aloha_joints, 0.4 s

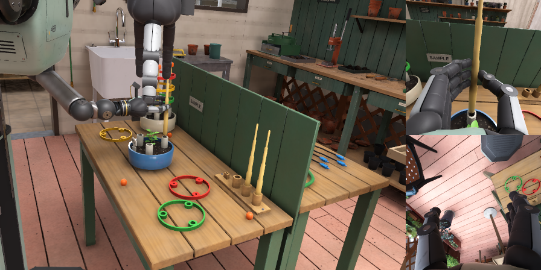R joints 1 133 10 122 -71 41 43, 386 -405 1238, 0 0 -100, 0 100 0, 126, tips 0 -75 145, 23 74 147, 0 74 147, -23 74 147. L joints -31 29 -34 118 68 2 103, 413 338 959, 91 41 0, 41 -91 -1, 9, tips 0 16 145, 23 -11 146, 0 -11 146, -23 -10 146. Torso joints 822. Base. Camera 404 -933 1363, 12 92 -38, 99 -10 10
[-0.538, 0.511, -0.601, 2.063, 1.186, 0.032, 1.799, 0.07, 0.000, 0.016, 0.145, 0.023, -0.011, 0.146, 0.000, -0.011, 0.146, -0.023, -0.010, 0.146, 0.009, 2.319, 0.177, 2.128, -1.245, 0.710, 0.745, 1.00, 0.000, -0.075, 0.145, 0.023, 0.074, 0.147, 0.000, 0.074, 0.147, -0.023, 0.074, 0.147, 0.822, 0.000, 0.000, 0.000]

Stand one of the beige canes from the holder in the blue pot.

[-0.535, 0.505, -0.601, 2.045, 1.184, 0.039, 1.810, 0.00, 0.000, 0.005, 0.141, 0.023, -0.005, 0.144, 0.000, -0.004, 0.144, -0.023, -0.003, 0.143, 0.010, 2.319, 0.177, 2.128, -1.245, 0.710, 0.745, 1.00, 0.000, -0.075, 0.145, 0.023, 0.074, 0.147, 0.000, 0.074, 0.147, -0.023, 0.074, 0.147, 0.822, 0.000, 0.000, 0.000]
